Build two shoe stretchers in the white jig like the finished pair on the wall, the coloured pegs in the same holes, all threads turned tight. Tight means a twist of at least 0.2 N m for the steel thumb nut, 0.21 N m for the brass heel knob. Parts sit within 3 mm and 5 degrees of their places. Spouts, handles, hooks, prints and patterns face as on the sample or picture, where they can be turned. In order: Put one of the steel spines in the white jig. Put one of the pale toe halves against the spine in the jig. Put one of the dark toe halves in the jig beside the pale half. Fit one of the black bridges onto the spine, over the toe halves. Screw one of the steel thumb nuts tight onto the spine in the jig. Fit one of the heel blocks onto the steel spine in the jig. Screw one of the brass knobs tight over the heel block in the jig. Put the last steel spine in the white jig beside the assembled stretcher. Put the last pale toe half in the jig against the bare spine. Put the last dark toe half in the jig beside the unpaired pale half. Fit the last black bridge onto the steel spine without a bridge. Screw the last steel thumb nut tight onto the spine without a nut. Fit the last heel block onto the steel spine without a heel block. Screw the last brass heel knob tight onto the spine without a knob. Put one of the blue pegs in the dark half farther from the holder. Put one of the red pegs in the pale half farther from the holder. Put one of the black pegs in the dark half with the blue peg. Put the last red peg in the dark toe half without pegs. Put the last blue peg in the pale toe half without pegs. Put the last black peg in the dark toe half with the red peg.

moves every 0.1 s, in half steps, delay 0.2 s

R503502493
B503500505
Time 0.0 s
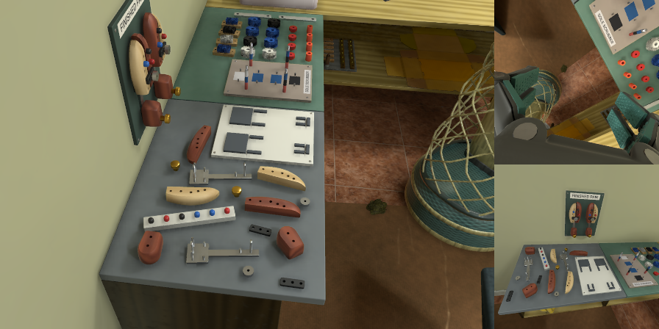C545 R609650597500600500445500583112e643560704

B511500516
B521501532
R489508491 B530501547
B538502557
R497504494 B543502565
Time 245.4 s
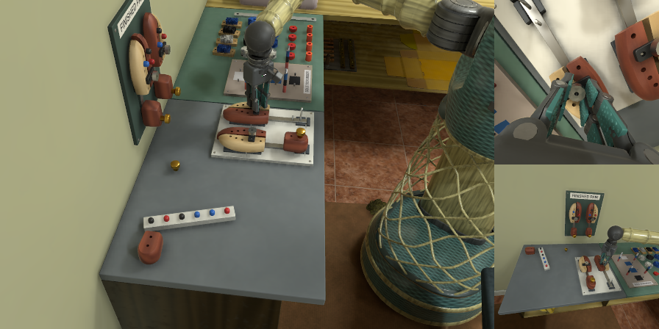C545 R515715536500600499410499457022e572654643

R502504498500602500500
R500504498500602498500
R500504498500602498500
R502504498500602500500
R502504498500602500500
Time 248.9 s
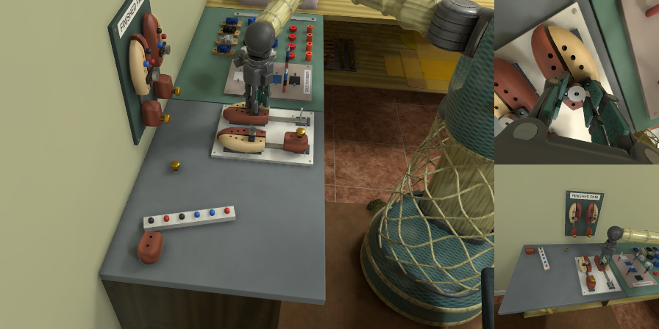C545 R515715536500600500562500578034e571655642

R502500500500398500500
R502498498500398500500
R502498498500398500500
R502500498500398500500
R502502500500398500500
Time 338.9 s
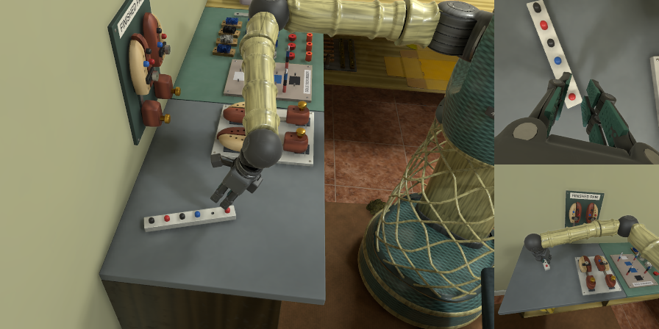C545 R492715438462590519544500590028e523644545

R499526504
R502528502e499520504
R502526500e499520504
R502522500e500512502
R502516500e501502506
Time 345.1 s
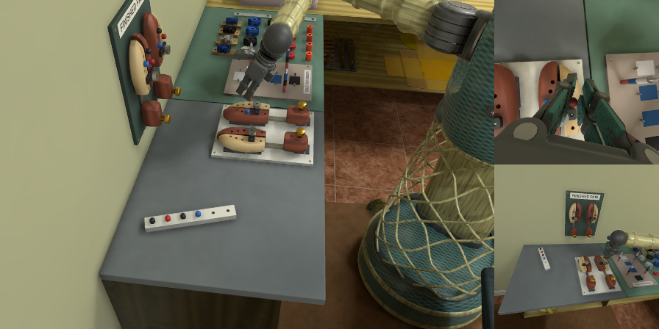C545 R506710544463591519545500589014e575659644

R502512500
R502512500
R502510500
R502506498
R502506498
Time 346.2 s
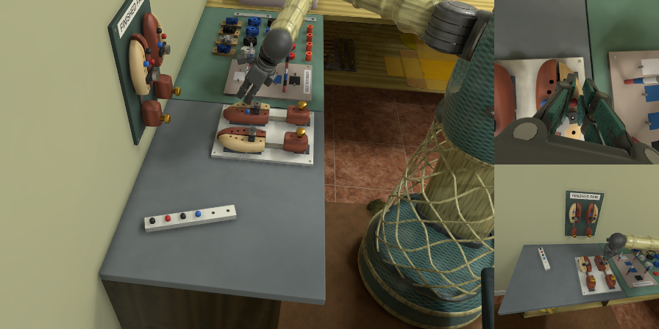C545 R506713544463591519545500589014e575659644

R498522502
R498522502
R498522502
R498524502
R498524502500500498500
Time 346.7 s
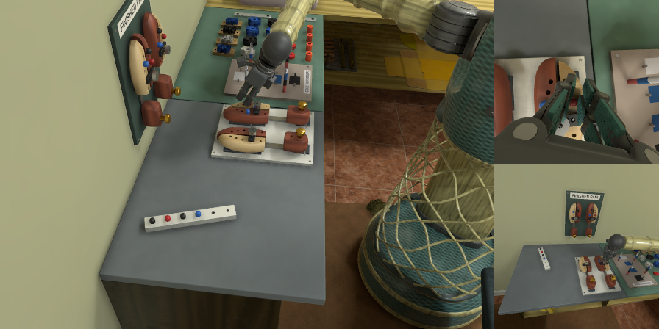C545 R506715544462591519545500589014e575659644

hold
R498522502
R500518500
R500512500
R502506498
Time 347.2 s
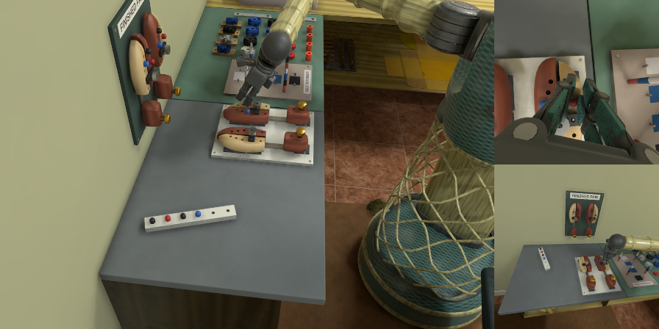C545 R506715544463591518545500589014e575659644

R502504498
R502502498
hold
R502500498502500500510
R502500498502500500506
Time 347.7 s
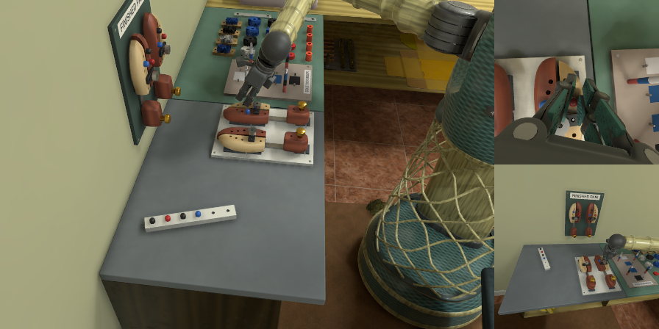C545 R506715544463591519545500589014e575659644

hold
hold
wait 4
R502504500
hold
hold
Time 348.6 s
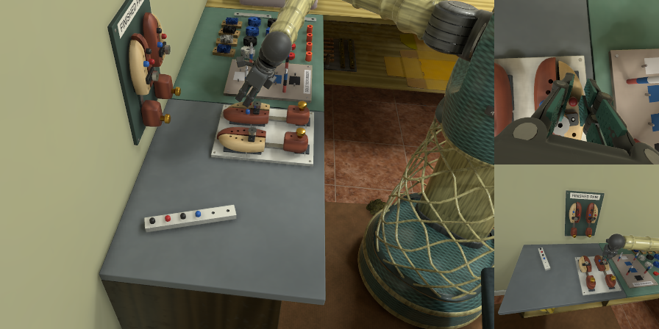C545 R506715544463591519545499589020e575659644

R500498500500500500500
R500492500
R502484500
R502478498
R501476494
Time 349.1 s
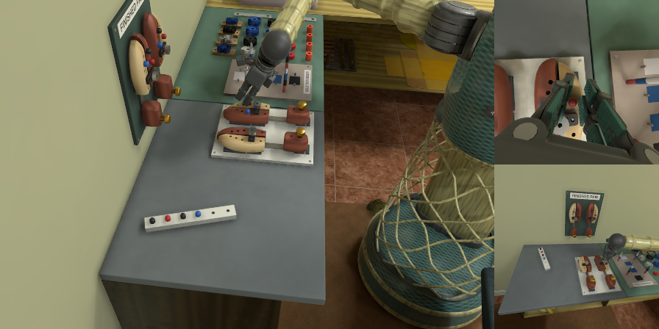C545 R506714545463591519545500589020e575659644

R500476490500500500508
R495476483
R491478472
R484480456
R479482441
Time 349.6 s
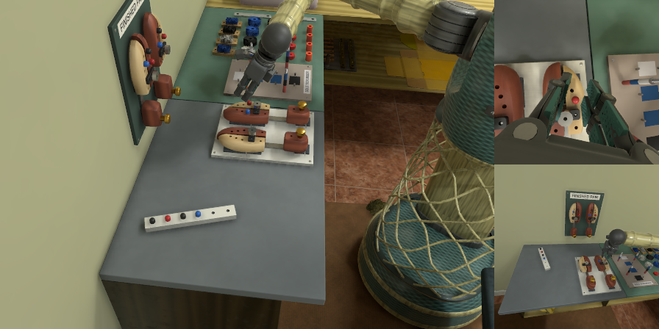C545 R504707541463591519545500589028e571659641

R474488426
R468496412
R465500399
R461500388500498502500
R456500379
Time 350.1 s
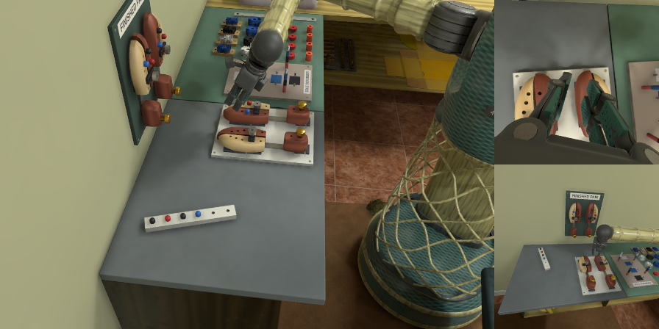C545 R496704520463591519545499589028e553652623

R455500377
R455500375e436482390
R455500375
R455504375
R453504377
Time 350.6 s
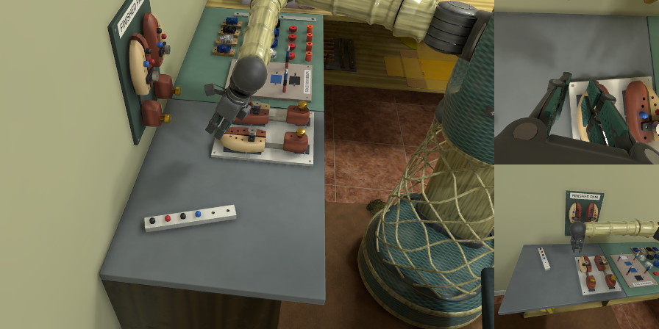C545 R484704486463591519545499589028e533645592

R455512379e466492385
R456518379e472500384
R459522388e479504390
R462522401499498504500e486506404
R468522416e492508417
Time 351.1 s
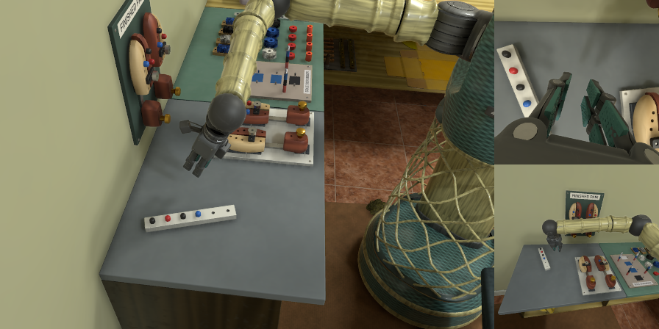C545 R471708453463591519545499589028e524642557

R473520429e495508424
R479520443e499510445
R484518456
R489512473
R494506487
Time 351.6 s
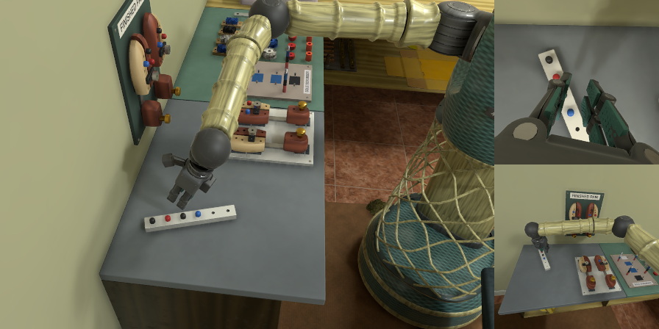C545 R464714434462591519544499590028e523644537

R499502494
hold
hold
hold
hold
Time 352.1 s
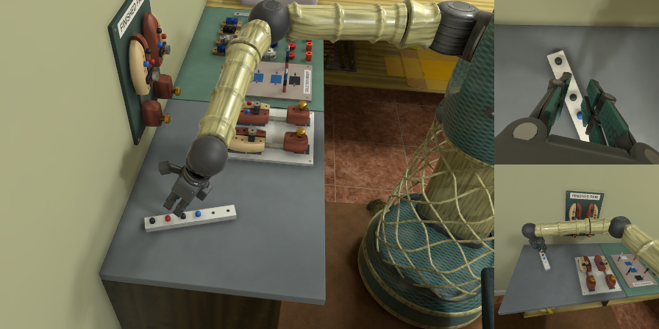C545 R463715432462590519544500590028e523645534

hold
R502498502
R504496503
hold
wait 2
R500506500
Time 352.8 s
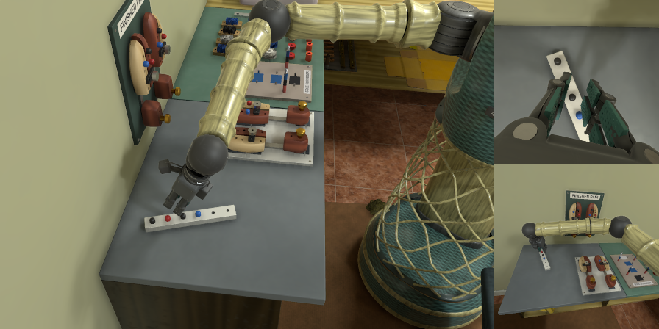C545 R463714432462590519544500590028e523644535

R500512502
R499520504
R499524504
R502526502
R502526500e500516502
R502520500e500514502
